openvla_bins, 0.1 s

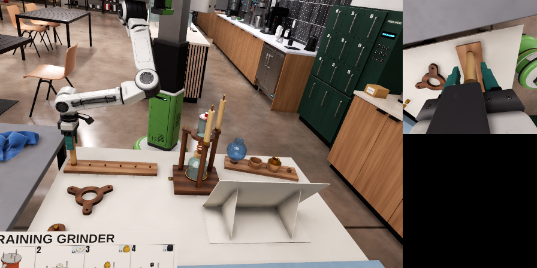R -579 45 1209, -15 87 47, -13 -49 87, 50. Base. Camera 818, 15 -87 -47

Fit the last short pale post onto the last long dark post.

128 128 128 128 128 128 30 128 128 128
